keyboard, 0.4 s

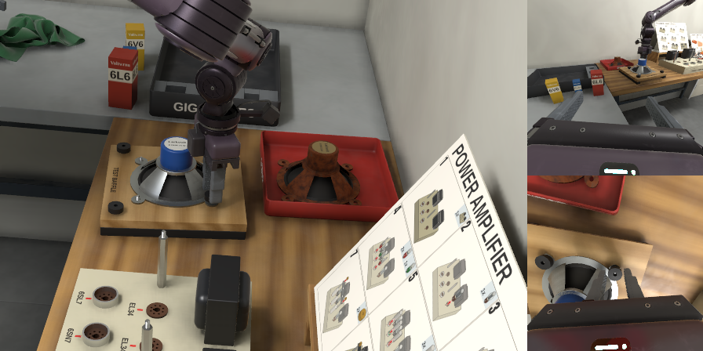R -11 778 1178, 0 100 0, 33 0 -94, 31. L -502 678 1590, 93 15 -34, -35 8 -93, 110. Base. Camera 840, 5 53 84, 100 -10 0

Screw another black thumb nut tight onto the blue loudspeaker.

R> q50
